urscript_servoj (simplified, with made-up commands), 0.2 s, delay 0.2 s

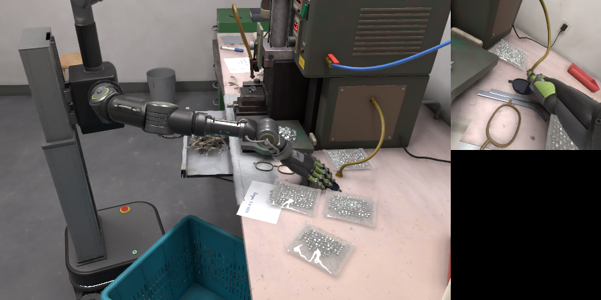R joints 111 62 50 42 -63 -44 11, 588 -538 783, 12 15 -98, 83 -56 2, 26, tips 54 94 69, 28 131 87, 5 141 90, -19 133 86, -41 112 77. Torso joints 579. Camera 37 -1323 1488, 30 79 -54, 94 -35 0
servoj([1.9445, 1.0787, 0.8681, 0.7249, -1.1024, -0.7752, 0.1868])
rq_move(176)
set_thumb([0.054, 0.094, 0.069])
set_index([0.028, 0.131, 0.087])
set_middle([0.005, 0.141, 0.090])
set_ring([-0.019, 0.133, 0.086])
set_little([-0.041, 0.112, 0.077])
set_torso([0.579])

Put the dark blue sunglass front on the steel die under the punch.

servoj([2.2095, 1.2282, 0.7230, 1.0655, -1.3609, -0.8482, 0.4967])
rq_move(177)
set_index([0.029, 0.132, 0.088])
set_middle([0.005, 0.139, 0.092])
set_ring([-0.019, 0.132, 0.088])
